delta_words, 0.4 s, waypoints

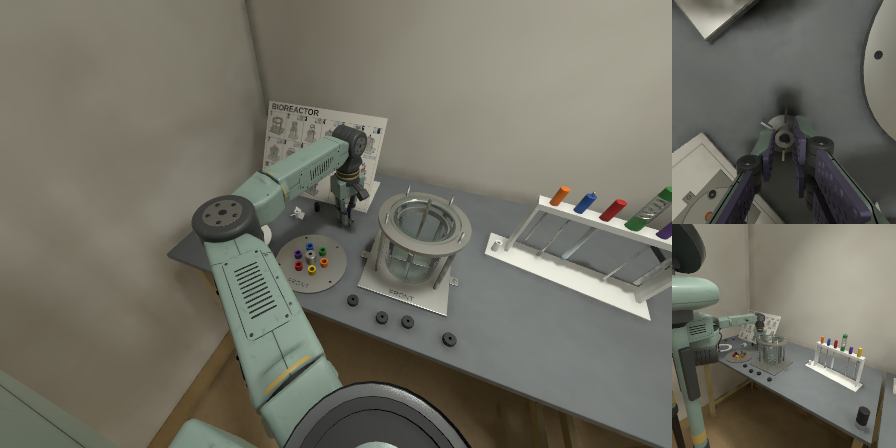R 32 535 583, 0 100 0, -84 0 -55, 16. Base. Head 22 45. Camera 1351, 0 70 71, 100 0 0

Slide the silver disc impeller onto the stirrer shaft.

R up 9 close 16 B500500500
